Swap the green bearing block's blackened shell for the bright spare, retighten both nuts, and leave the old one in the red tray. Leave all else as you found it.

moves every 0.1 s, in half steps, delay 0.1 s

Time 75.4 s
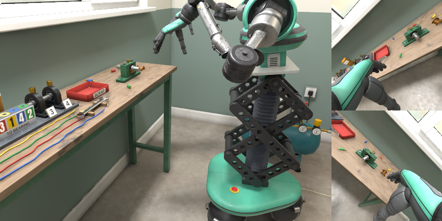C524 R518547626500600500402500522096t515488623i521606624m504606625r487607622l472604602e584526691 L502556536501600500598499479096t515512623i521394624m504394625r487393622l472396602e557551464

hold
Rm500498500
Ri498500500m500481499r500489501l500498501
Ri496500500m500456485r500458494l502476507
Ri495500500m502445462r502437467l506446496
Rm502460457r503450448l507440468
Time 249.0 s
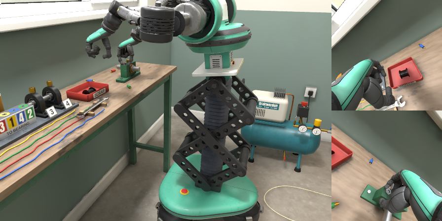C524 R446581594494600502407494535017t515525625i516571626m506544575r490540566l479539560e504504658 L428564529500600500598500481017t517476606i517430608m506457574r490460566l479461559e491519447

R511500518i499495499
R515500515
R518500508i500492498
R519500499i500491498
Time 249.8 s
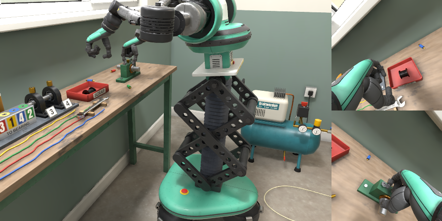C524 R451582597494600502407494536017t515525625i514571625m506543575r490540566l479539560e506504661 L428564529500600500598500481017t517476606i517430608m506457574r490460566l479461559e491519447

R504498461
R483498461i501496500
R467500481i500504501
R460500505i500506501
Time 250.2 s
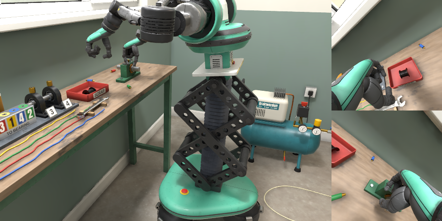C524 R451581591494600502407494536013t515525625i516563624m506543574r490540566l479539560e503504657 L428564529500600500598500481017t517476606i517430608m506457574r490460566l479461559e491519447

R476500523
R498498529
R508498523
R510500519i499499500
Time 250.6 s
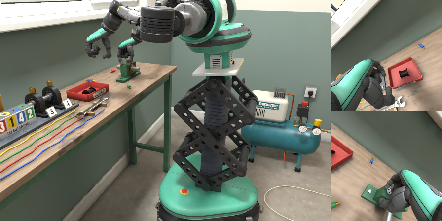C524 R446581594494600501407494535016t515525625i516569626m506544575r490540566l479539560e503504658 L428564529500600500598500481017t517476606i517430608m506457574r490460566l479461559e491519447

R513502518
R515500515i499495499
R518500508i499492499
R521500500
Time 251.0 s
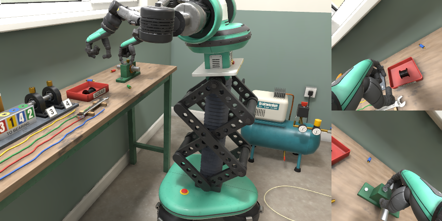C524 R447581597494600501407494535019t515525625i515574626m506544575r490540566l479539560e506504661 L428564529500600500598500481017t517476606i517430608m506457574r490460566l479461559e491519447

R518500492i501491498
R515500485i501490498
R517500478i501489498
R519500470
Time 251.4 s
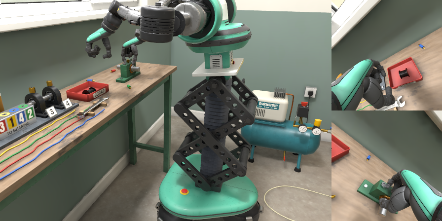C524 R451582597494600502407494536018t515525625i514572626m506544575r490540566l479539560e506504661 L428564529500600500598500481017t517476606i517430608m506457574r490460566l479461559e491519447

R504498461i502490498
R484498454
R465498460497494501500i502489498
R454498467
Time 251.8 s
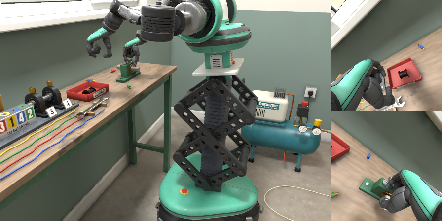C524 R452582596495600504408494540016t515525625i514569625m506543574r490540566l479539560e504504658 L428564530499600499598501481017t517476606i517430608m506457574r490460566l479461559e491519448

R465502501i500501501
R494500522i499506502
R510498531i499507501
R511498525
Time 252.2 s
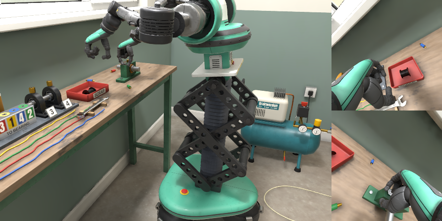C524 R446582592494600502407494536013t515525625i516564625m506544575r490540566l479539560e503505657 L427565528500600500598500481017t517476606i517430608m506457574r490460566l479461559e492519447

R513502518i499501500
R514508512
R512508507
R515510506i499500500
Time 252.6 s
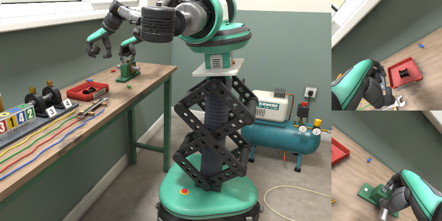C524 R448580597493600502407493535016t515525625i515569625m506544575r490540566l479539560e506504661 L428564529500600500598500481017t517476606i517430608m506457574r490460566l479461559e491519447

R517510503
R517508498i499497500
R521502496i500495500
R523494497i501494500
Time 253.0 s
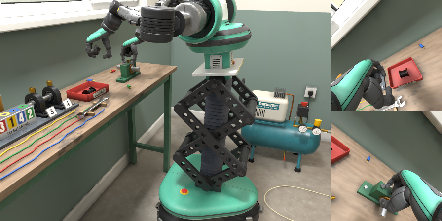C524 R450581597493600502407493536018t515525625i514573626m506544575r490540566l479539560e506504661 L428564529500600500598500481017t517476606i517430608m506457574r490460566l479461559e491519447

R518486496i501493499
R505478498i501497499
R472482500i500501500e498486492
R439490503
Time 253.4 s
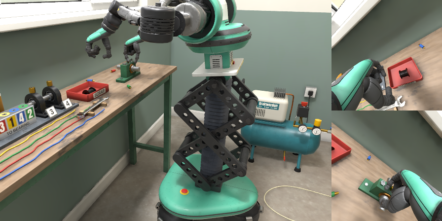C524 R453578597494600502407493536015t515525625i515567625m506543575r490540566l479539560e507502662 L428564529500600500598500481017t517476606i517430608m506457574r490460566l479461559e491519447

R444496501
R475500500
hold
R502498501
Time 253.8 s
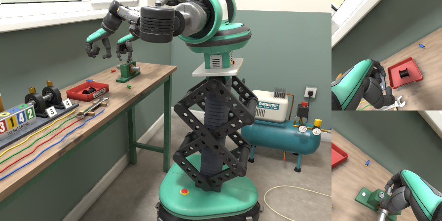C524 R444577597494600502407494536016t515525625i515568626m506544575r490540566l479539560e505502659 L428564529500600500598500481017t517476606i517430608m506457574r490460566l479461559e491519447

hold
hold
R502502485
R502504471
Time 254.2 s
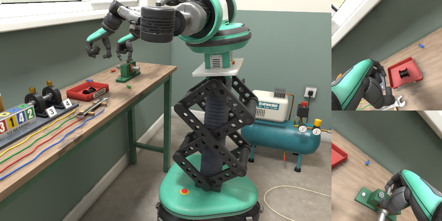C524 R444577597494600502407494536016t515525625i515568626m506544575r490540566l479539560e505502659 L428564529500600500598500481017t517476606i517430608m506457574r490460566l479461559e491519447

R502518476
R503530490
R509524508
R516508516
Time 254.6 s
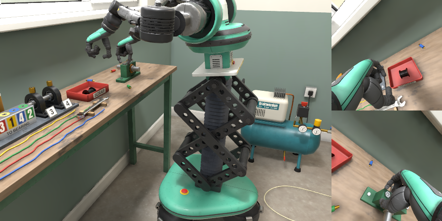C524 R444580593494600502407494536016t515525625i515568626m506544575r490540566l479539560e503504656 L428564529500600500598500481017t517476606i517430608m506457574r490460566l479461559e491519447

R514500517
R509500517
R511502518i499497499
R514500512i500495499
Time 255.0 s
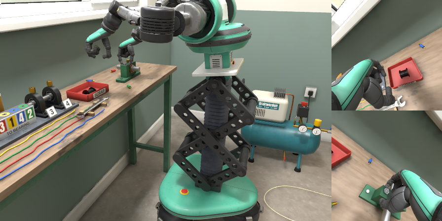C524 R446581595494600502407493536018t515525625i515572626m506544575r490540566l479539560e504504659 L428564529500600500598500481017t517476606i517430608m506457574r490460566l479461559e491519447

R515500506i500494499
R516500500i500492499
R516500495i501491498
R514498492i501491498
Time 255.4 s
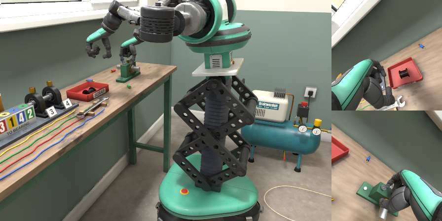C524 R449582598494600502407493536018t515525625i514573626m506544575r490540566l479539560e506504661 L428564529500600500598500481017t517476606i517430608m506457574r490460566l479461559e491519447

R519492490i502490498
R524486490
R517482494i502491499
R500478500i500500501
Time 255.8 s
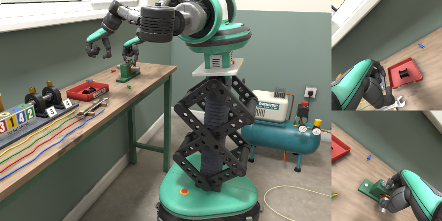C524 R452580597494600502407494536014t515525625i516565624m506543575r490540566l479539560e507503661 L428564529500600500598500481017t517476606i517430608m506457574r490460566l479461559e491519447

R465484501i499504501
R437492502i499505501
R452498500
R481498501
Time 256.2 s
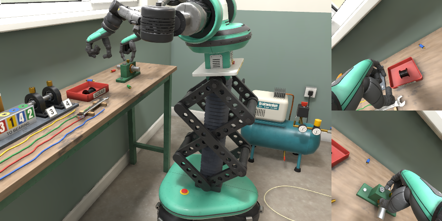C524 R446577597494600502407494536015t515525625i515567625m506544575r490540566l479539560e506502660 L428564529500600500598500481017t517476606i517430608m506457574r490460566l479461559e491519447

hold
R502498501
hold
hold
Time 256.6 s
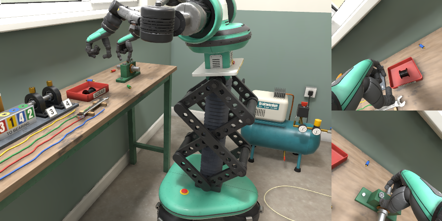C524 R444577597494600502407494536015t515525625i515568626m506544575r490540566l479539560e505502659 L428564529500600500598500481017t517476606i517430608m506457574r490460566l479461559e491519447

hold
R501502498
hold
R500500500
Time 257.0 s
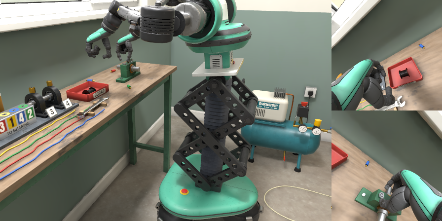C524 R444577597494600502407494536015t515525625i515568626m506544575r490540566l479539560e505502659 L428564529500600500598500481017t517476606i517430608m506457574r490460566l479461559e491519447

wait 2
R500498500t500499500i500501500
R500496500
R502490505
R507486516
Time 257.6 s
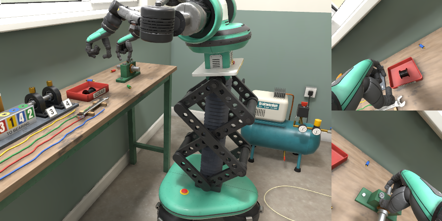C524 R444577597494600502407494536016t515525625i515568626m506544575r490540566l479539560e505502659 L428564529500600500598500481017t517476606i517430608m506457574r490460566l479461559e491519447

R515486538
R523492561
R527498575
R526504572
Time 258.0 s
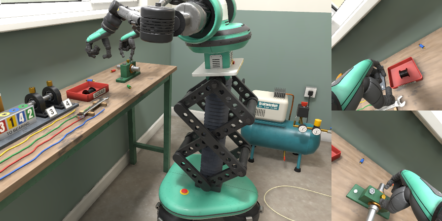C524 R447575606494600502407494536017t515525625i515569626m506544575r490540566l479539560e511501666 L428564529500600500598500481017t517476606i517430608m506457574r490460566l479461559e491519447

R519512552
R509514528
R506510510
hold
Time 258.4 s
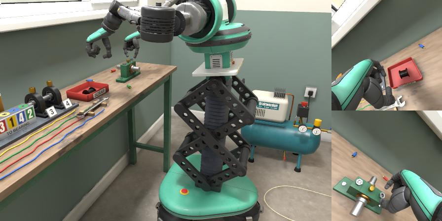C524 R451577616494600502407494536017t515525625i515569626m506544575r490540566l479539560e520502674 L428564529500600500598500481017t517476606i517430608m506457574r490460566l479461559e491519447

R500500500
hold
R500500496
R502504480
R502508467e475492479
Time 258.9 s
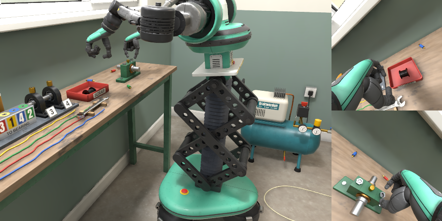C524 R451577615494600502407494536017t515525625i515569626m506544575r490540566l479539560e520502674 L428564529500600500598500481017t517476606i517430608m506457574r490460566l479461559e491519447

R503516474503500499500e475496479
R501522489e486506492
R501522498
R500514500
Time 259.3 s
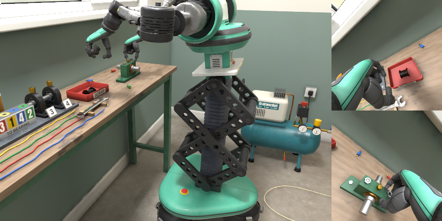C524 R451581611494600503407494536017t515525625i515569626m506544575r490540566l479539560e515503670 L428564529500600500598500481017t517476606i517430608m506457574r490460566l479461559e491519447

hold
R502504501
hold
Ri499502500
R502502501
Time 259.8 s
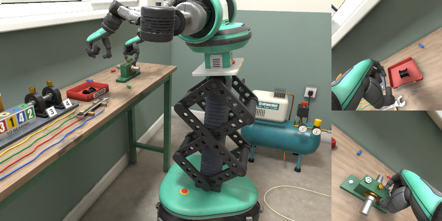C524 R451582611494600503407493536017t515525625i515568625m506544575r490540566l479539560e515504670 L428564529500600500598500481017t517476606i517430608m506457574r490460566l479461559e491519447

R501498503
R502494505498500499500
R510494510
R517496514
R514498517i500499500
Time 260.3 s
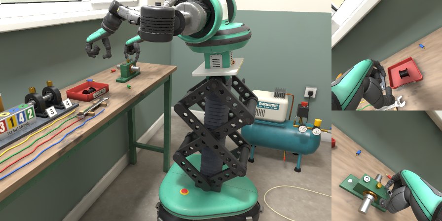C524 R452581612494600502407494536017t515524625i515570625m506544575r490540566l479539560e517503672 L428564529500600500598500481017t517476606i517430608m506457574r490460566l479461559e491519447

R507500516i500499500
R510500515
R514500512i500496500
R517500507i500495499
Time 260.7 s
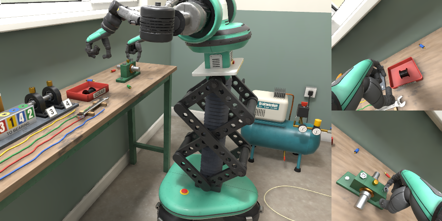C524 R454581615494600502407494535019t515524625i515574626m506544575r490540566l479539560e520503674 L428564529500600500598500481017t517476606i517430608m506457574r490460566l479461559e491519447

R519500499i500493499
R517500491i501492499
R515500485i501490498
R518500476i502488498
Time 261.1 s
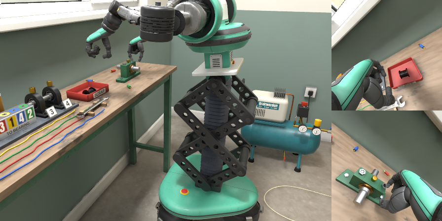C524 R457581616494600503407493536020t515524625i513576626m506544575r490540566l479539560e521503675 L428564529500600500598500481017t517476606i517430608m506457574r490460566l479461559e491519447

R519500470i503486498
R505498459i503482498
R486498451i504478497
R468498459i505475496
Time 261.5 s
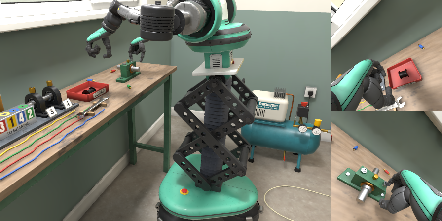C524 R458581614494600503408493539024t515524625i512583626m506544575r490540566l479539560e519503674 L428564530500600499598500481017t517476606i517430608m506457574r490460566l479461559e491519447

R468500480i505469495
R484498512
R503498527i499506502
R508500530i498513504
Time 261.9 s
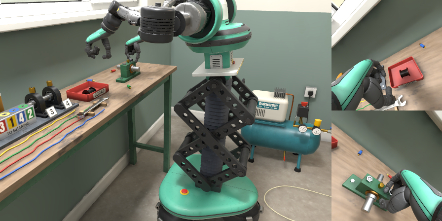C524 R453581611494600503407494536010t515524625i517555622m506544575r490540566l479539560e516504671 L428564528500600500598500481017t517476606i517430608m506457574r490460566l479461559e492519447

R506500522i498514504
R507502524i497516504
R508502527i497519504
R510502526i496521503
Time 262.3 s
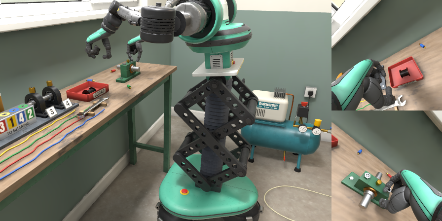C524 R455581612494600501406494534011t515524625i518557623m506544575r490540566l479539560e519504674 L428564528500600500598500481017t517476606i517430608m506457574r490460566l479461559e492519447

R512502523i495523503
R508504511i494527503
R504506497i494527503
R505504482i495524501
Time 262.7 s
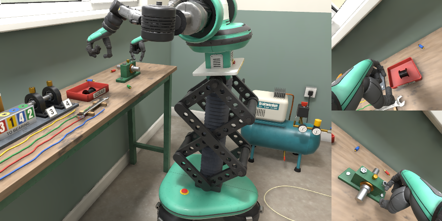C524 R459581616494600502407494536015t515524625i515566624m506544575r490540566l479539560e522504676 L429564530499600500598501481017t517476606i517430608m506457574r490460566l479461559e491519447

R504504472i496519500
R491502463e472494480
R473500458i499504500e464494471
R453500465i499501500
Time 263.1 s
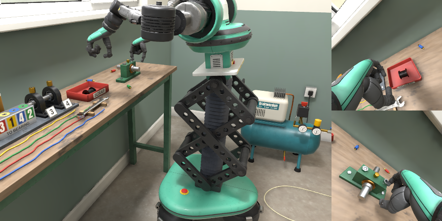C524 R460581614494600504408493539023t515524625i512582626m506544575r490540566l479539560e519503674 L429564530499600500598501481017t517476606i517430608m506457574r490460566l479461559e491519448

R444498473i500497500
R472502505i502487501
R502498524500496500500i502487500
R514498528i502489500
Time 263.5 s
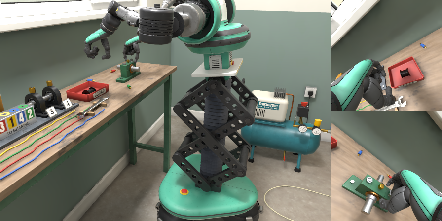C524 R452581610495600503407494536022t515524625i514579626m506543574r490540566l479539560e515503671 L427565528500600500598500481017t517476606i517430608m506457574r490460566l479461559e491519447

R511500522i501493499
R507500513
R510500506i500495499
R515498502i501494499
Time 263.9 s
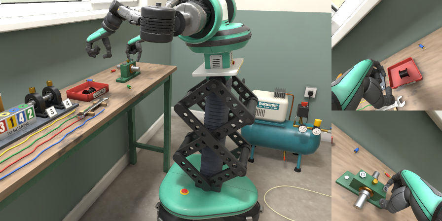C524 R454581615494600502407494535019t515524625i515573626m506543575r490540566l479539560e520504674 L428564529500600500598500481017t517476606i517430608m506457574r490460566l479461559e491519447

R517498498i501493499
R517500494i501491499
R517500486i501488498
R520500477i502487498
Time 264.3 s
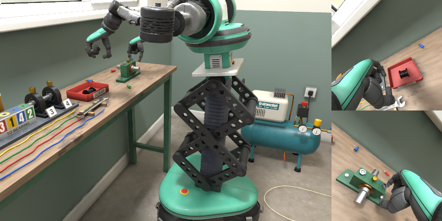C524 R457581616494600503407493536021t515524625i514577626m506544575r490540566l479539560e521504675 L428564529500600500598500481017t517476606i517430608m506457574r490460566l479461559e491519447

R519500470i503485498
R505500459i503480497
R488498452i504476497
R473498462i505471496
